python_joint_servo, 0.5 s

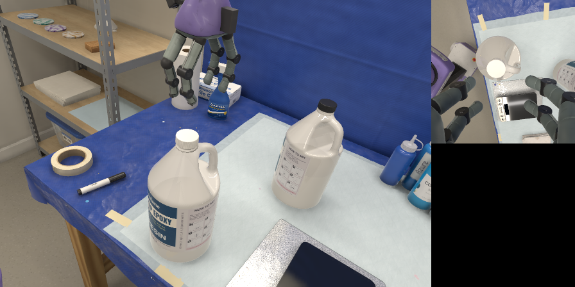R joints 37 6 -7 81 1 93 9, 359 -275 408, 0 0 -100, 61 -79 0, 63, tips 18 -43 147, 18 37 146, -18 37 146, -18 -37 146. Torso joints 513. Camera -99 -203 634, 78 -19 -59, -16 -98 11
arm.servo_j([0.641, 0.110, -0.115, 1.412, 0.011, 1.618, 0.153])
arm.gripper.move(0.063)
arm.move_thumb(0.018, -0.043, 0.147)
arm.move_index(0.018, 0.037, 0.146)
arm.move_middle(-0.018, 0.037, 0.146)
arm.move_ring(-0.018, -0.037, 0.146)
torso.move(0.513)

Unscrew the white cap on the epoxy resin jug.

arm.servo_j([0.563, 0.070, -0.165, 1.574, 0.010, 1.499, 1.245])
arm.gripper.move(0.074)
arm.move_thumb(0.018, -0.045, 0.147)
arm.move_index(0.018, 0.045, 0.147)
arm.move_middle(-0.018, 0.045, 0.147)
arm.move_ring(-0.018, -0.045, 0.147)
